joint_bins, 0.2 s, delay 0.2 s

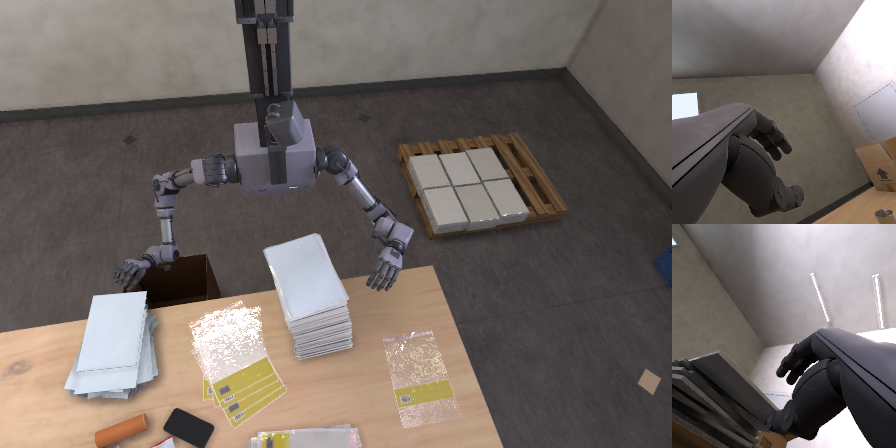R joints -41 44 86 67 79 -17, 273 -636 65, 89 -46 -9, 8 -4 100, 40, tips 15 19 124, 23 75 126, 5 74 125, -13 75 122, -34 75 110. L joints 29 35 123 63 -43 10, 589 242 437, 63 -63 -45, -49 12 -86, 40, tips 15 -19 124, 23 -74 126, 5 -75 125, -13 -75 122, -34 -75 109. Torso joints 349. Base. Camera 1175 -42 1608, -57 15 -81, 18 98 6

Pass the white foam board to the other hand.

128 128 128 128 128 128 105 128 128 128 128 128 128 128 128 128 128 128 128 128 128 128 128 128 128 128 128 128 109 128 128 128 128 128 128 128 128 128 128 128 128 128 128 128 128 128 128 128
